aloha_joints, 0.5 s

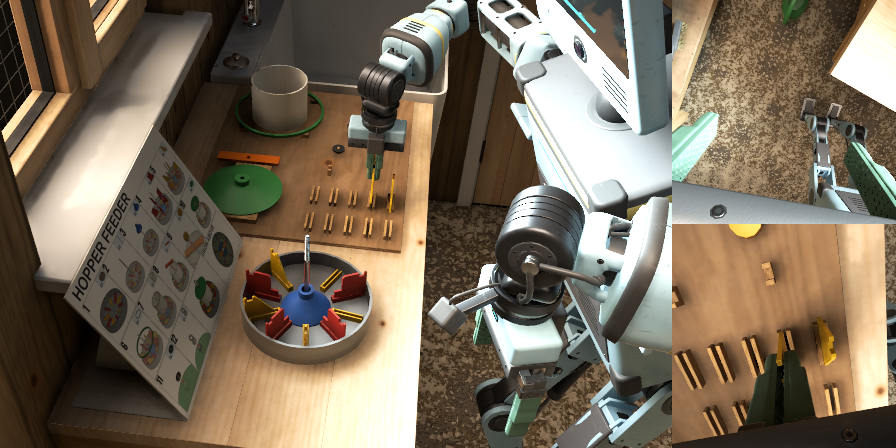R joints 122 85 -117 130 81 -77 -29, 335 -387 79, 1 1 -100, -97 26 0, 3. L joints 16 126 25 110 131 -94 31, 359 375 398, 0 0 -100, 0 -100 0, 110. Torso joints 460. Base. Camera 633 862 1082, -13 -73 -67, -99 15 4
[0.287, 2.205, 0.444, 1.914, 2.286, -1.643, 0.539, 1.00, 2.127, 1.485, -2.038, 2.266, 1.420, -1.350, -0.513, 0.03, 0.460, 0.000, 0.000, 0.000]

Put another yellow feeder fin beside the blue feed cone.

[0.290, 2.204, 0.444, 1.913, 2.287, -1.645, 0.539, 1.00, 2.289, 1.272, -1.980, 2.314, 1.611, -1.450, 0.072, 0.00, 0.459, 0.000, 0.000, 0.000]
